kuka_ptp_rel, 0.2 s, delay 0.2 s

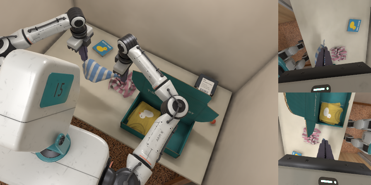R joints 96 18 -79 79 93 -103 -18, 504 -70 276, 0 1 -100, -99 17 0, 2. L joints 98 26 -82 73 94 -102 -53, 545 156 277, 0 -1 -100, 98 -18 0, 3. Torso joints 405. Base. Camera -27 -229 1179, 47 6 -88, 32 -94 11

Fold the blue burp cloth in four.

R: GRIP(2.0)
L: GRIP(0.0)
